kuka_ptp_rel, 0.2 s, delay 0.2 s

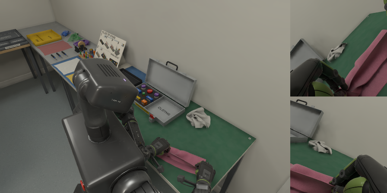R joints 7 40 -40 113 -159 21 -145, 438 -73 48, 30 51 -81, 81 32 50, 0, tips 17 45 124, 27 50 126, 5 38 120, -10 43 56, -22 42 51. L joints 45 27 -103 125 -19 -115 98, 359 102 43, 37 21 -90, -91 -14 -40, 0, tips 17 -42 123, 26 -53 125, 7 -51 124, -10 -43 56, -22 -42 51. Torso joints 455. Base. Camera -51 -407 937, 39 68 -62, 86 -52 -2

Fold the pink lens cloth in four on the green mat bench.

R: PTP_REL {A1 0.51, A2 -0.18, A3 -0.14, A4 -0.03, A5 0.15, A6 0.40, A7 0.03}
L: PTP_REL {A1 0.25, A2 0.22, A3 0.29, A4 0.08, A5 0.29, A6 0.26, A7 -0.18}
